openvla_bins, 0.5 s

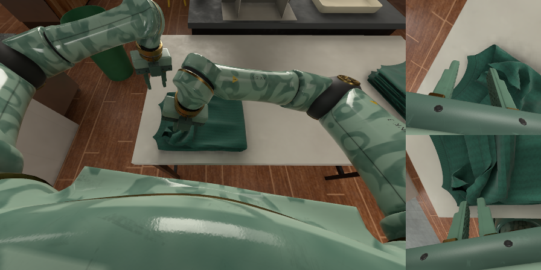R -77 -23 436, -32 38 87, 95 14 29, 14. L -173 -190 506, -17 40 90, 92 -26 29, 44. Base. Head 8 66. Camera 486, 0 -41 -91

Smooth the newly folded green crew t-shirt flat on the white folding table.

176 121 131 129 119 132 23 135 133 124 137 114 77 117 128 128 128 128 128
